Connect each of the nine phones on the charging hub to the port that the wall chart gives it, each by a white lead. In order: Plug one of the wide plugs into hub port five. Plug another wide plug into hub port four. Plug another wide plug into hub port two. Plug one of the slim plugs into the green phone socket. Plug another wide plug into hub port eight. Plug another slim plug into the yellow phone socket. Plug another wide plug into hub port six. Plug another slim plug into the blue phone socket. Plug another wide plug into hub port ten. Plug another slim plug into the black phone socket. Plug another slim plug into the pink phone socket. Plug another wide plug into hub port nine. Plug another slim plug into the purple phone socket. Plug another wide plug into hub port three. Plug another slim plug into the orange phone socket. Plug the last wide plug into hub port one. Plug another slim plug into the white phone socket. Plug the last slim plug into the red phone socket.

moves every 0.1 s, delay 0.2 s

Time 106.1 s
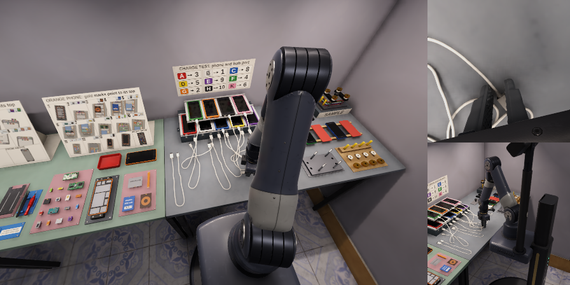C552 R542684347500600500480500402018e540544324 E489552

R497500500
hold
hold
R500500500500500500491
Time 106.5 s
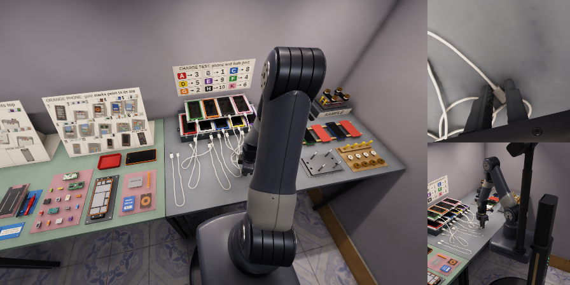C552 R539684348500600500480500402018e538544324 E489552

R500500500500500500491
R500500500500500500491
R501500499500500500494
R501500499500500500494
R500500499500500500494
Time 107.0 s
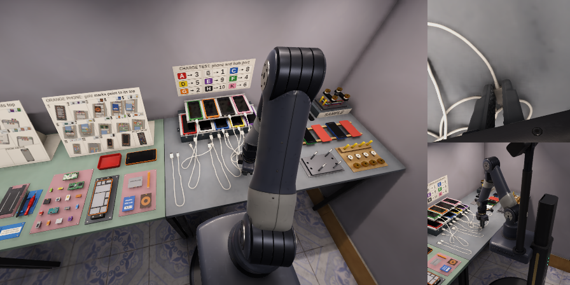C552 R539684348500600500480500402012e538544324 E489552

R501500499
R506500498
R512499497
R516496498500504500500
